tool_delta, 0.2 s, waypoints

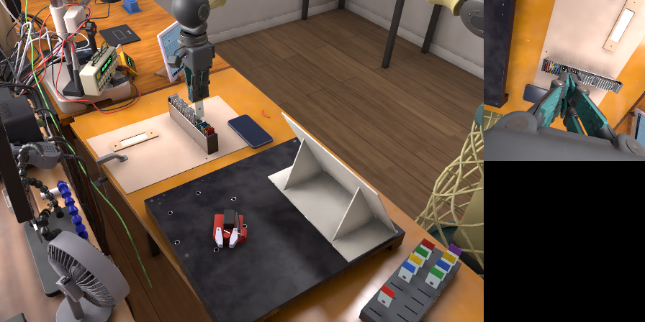R -118 654 997, 0 100 0, -58 0 82, 0. Base. Camera 824, 0 67 74, 100 1 0

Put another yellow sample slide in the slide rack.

R500499504500500500499 B500500500
